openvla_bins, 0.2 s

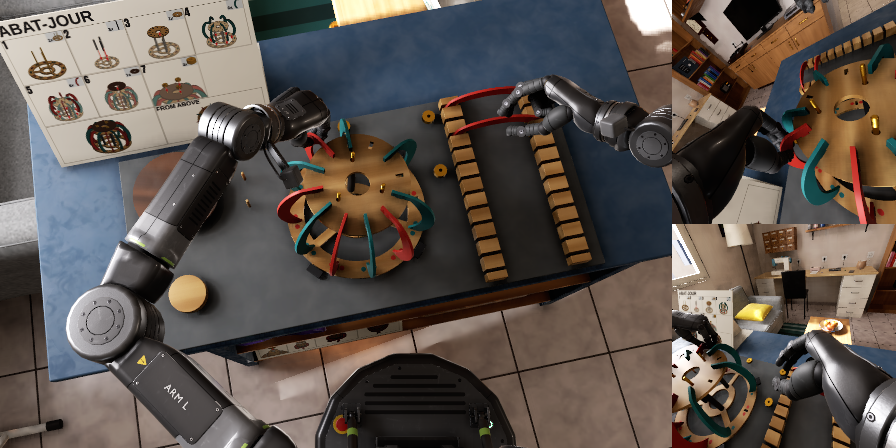R 276 -164 1004, -69 29 67, -24 -96 16, 16, tips 15 31 125, 23 62 125, 6 62 125, -10 40 66, -21 39 59. L -38 -147 1082, 10 21 97, -74 67 -7, 0, tips 14 -37 124, 23 -52 126, 6 -52 126, -10 -43 56, -22 -42 51. Base. Camera 1165, -1 -27 -96

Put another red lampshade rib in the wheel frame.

128 128 128 128 128 128 42 128 128 128 128 128 128 128 128 128 128 128 128 128 128 128 129 129 130 128 128 128 0 127 130 129 129 127 128 128 127 129 128 128 128 128 128 128 128 128 128
